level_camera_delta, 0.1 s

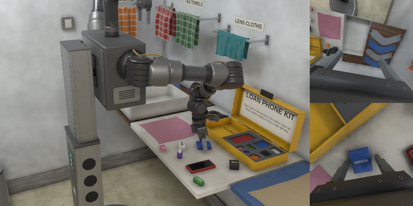R 248 846 1466, 21 98 2, 7 0 -100, 78. L -62 331 2010, 0 100 0, -43 0 90, 110. Base. Camera 1648, 0 39 92, 100 -1 0

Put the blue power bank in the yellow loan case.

R500500500500500500495 L500500500 B500500500
